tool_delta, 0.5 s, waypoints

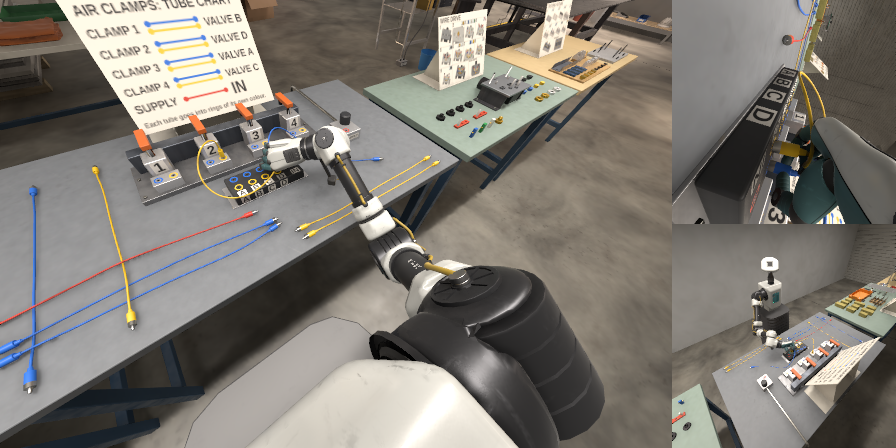R -177 451 552, -64 44 63, -71 -5 -70, 0, tips 17 35 107, 19 57 109, 7 44 62, -10 43 55, -22 42 50. Base. Camera 503, 5 82 58, 100 -6 0

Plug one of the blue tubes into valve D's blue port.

R500500500500500500499t503520488i504481486m500501501r500500500l500500500 B500500500
